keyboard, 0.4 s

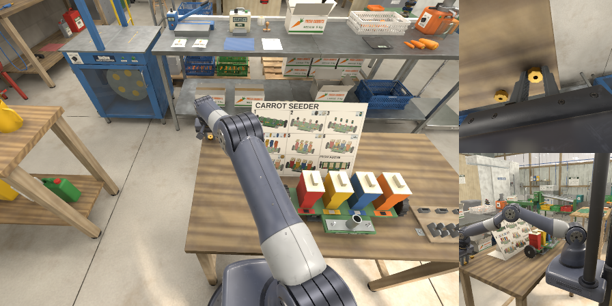R -90 699 696, 1 97 23, -100 1 1, 25. Base. Camera 715, 0 76 65, 100 0 0

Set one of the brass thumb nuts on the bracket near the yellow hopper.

> r5 x25
